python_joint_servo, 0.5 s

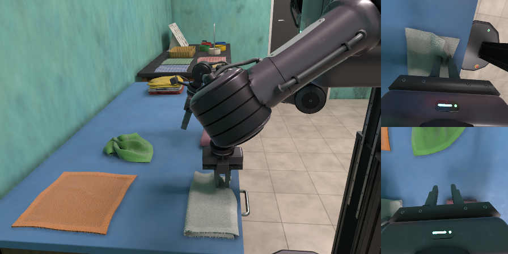R joints -7 -5 8 113 -4 -86 -8, 475 -249 865, 35 2 -94, 5 -100 -1, 32. L joints 61 25 -102 101 -60 -27 71, 331 5 783, 0 -17 -99, -100 -4 0, 18. Torso joints 784. Base. Camera 324 715 1285, 12 -91 -41, -99 -12 -4
right.servo_j([-0.127, -0.094, 0.140, 1.980, -0.067, -1.493, -0.146])
right.gripper.move(0.032)
left.servo_j([1.065, 0.429, -1.775, 1.762, -1.046, -0.478, 1.244])
left.gripper.move(0.018)
torso.move(0.784)
base.move(0.000, 0.000, 0.000)

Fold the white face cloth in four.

left.servo_j([1.062, 0.427, -1.776, 1.754, -1.043, -0.476, 1.238])
left.gripper.move(0.010)
